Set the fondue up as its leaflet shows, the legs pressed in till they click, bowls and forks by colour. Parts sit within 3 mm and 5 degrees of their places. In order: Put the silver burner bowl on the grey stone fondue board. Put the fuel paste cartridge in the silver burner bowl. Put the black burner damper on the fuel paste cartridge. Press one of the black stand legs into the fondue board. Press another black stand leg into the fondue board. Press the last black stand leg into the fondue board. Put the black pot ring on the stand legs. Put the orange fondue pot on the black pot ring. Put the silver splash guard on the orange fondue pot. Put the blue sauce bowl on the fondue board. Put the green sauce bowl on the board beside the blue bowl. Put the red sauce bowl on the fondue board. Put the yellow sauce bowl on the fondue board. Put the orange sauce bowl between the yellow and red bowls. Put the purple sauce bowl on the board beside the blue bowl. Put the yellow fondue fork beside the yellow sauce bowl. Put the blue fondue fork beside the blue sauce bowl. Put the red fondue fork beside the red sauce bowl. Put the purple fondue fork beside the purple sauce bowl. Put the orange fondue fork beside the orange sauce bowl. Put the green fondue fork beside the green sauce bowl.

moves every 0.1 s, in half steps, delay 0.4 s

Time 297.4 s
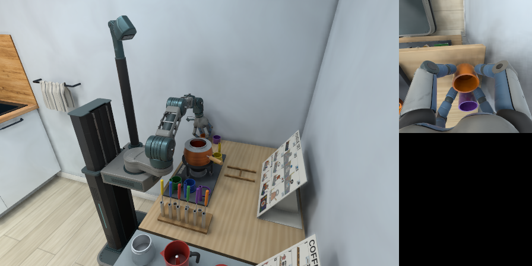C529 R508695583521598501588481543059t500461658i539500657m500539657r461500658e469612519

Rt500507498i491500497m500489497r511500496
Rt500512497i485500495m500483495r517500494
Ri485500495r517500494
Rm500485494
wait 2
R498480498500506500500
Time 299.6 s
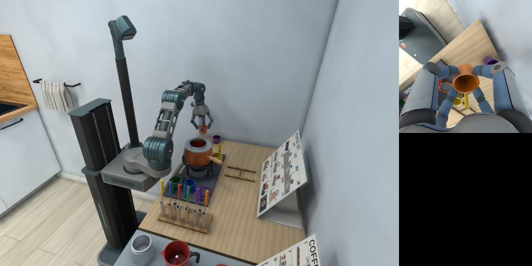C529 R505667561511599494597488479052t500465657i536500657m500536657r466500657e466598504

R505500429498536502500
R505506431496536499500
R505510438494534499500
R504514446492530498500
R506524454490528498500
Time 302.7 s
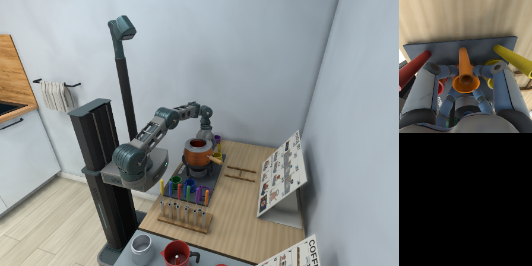C529 R509692524501598480541481411052t500465657i536500657m500536657r466500657e460616490

hold
Rt500506498i492500497m500492498r509500497
Rt500501500i499500500m500499500r501500500
Rt500498500i502500500m500502500r498500500
Rt500496500i504500500m500504500r496500500
Rt500494500i506500500m500506500r493500500
Rt500494500i506500500m500506500r493500500
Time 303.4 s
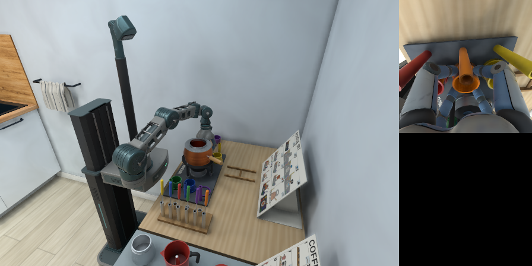C529 R509692524501598480541481411052t500465657i536500657m500536657r465500658e460616490

Rt500497500i503500500m500502500r496500500
hold
hold
hold
R500476500
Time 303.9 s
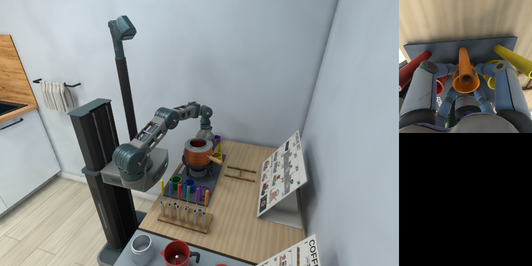C529 R509692524501598480541481411066t500458657i543500657m500543657r458500658e460616490

R500458500
R500468500e507466495
R500490500e510464490
Re513460486
Re515458487
R500498500e517458489
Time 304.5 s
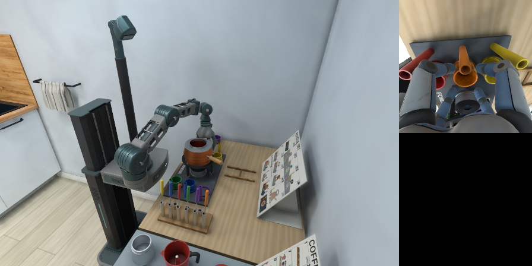C529 R509686524501598480541481411066t500457657i543500657m500542657r458500658e461611489

Re520460494
Re520458494
Re519458496
Re520460500
R500498500t500498500i501500500m500502500r498500499e520464504
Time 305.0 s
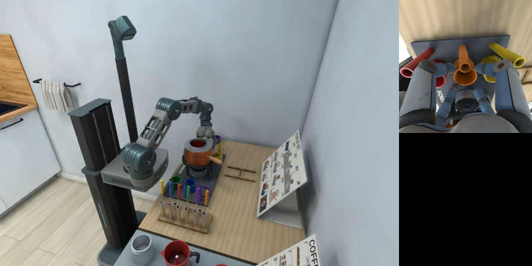C529 R509686524501598480541481411066t500457657i543500657m500542657r458500658e465600486

R502480500502492502500e509468496
R502456502505480503500t500499500r499500500e497472485
R503444507507472504500e490478479
R504442511507468504500e492478482
R509446516507466504500e495484487
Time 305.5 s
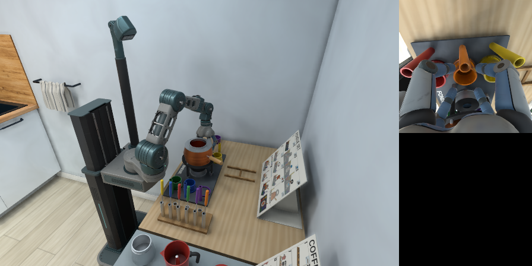C529 R509685525501598481543482412068t500456657i543500657m500543657r456500657e469589486

R509452523507468504500
R513458527509470504500
R515466534510470502500
R518478541510470502500
R519486547508470502500
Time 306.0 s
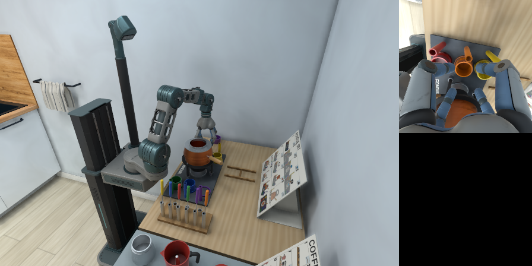C529 R511670528502599489567490427069t500456657i544500657m500544657r456500658e467584482

R522494552506468501500
R525500556506466501500
R523506556506464499500
R523510554507464497500
R521514554507466495500
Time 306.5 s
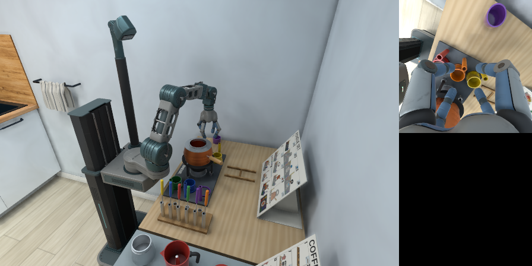C529 R516664540502600497586496449069t500456657i544500657m500544657r456500658e471586486

R521520554510466494500
R520524549510466494500
R520524549510466494500
R520528549508466493500
R520530549507464495500
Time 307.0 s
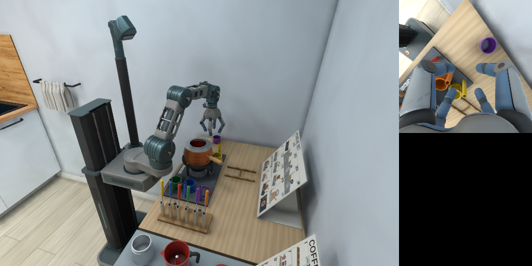C529 R522668555504600504598496480069t500456657i544500657m500544657r456500658e477590495

R519530545507466495500
R519532543508466493500
R516534540508468491500e514528521
R513536534508472493500e513526515
R509534523505478495500e510524510
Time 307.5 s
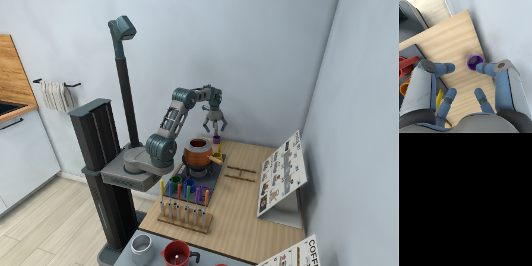C529 R527675568506599512599492512069t500456657i544500657m500544657r456500658e483596503

R506532511503484495500
R501522506503492497500
hold
hold
R498522498
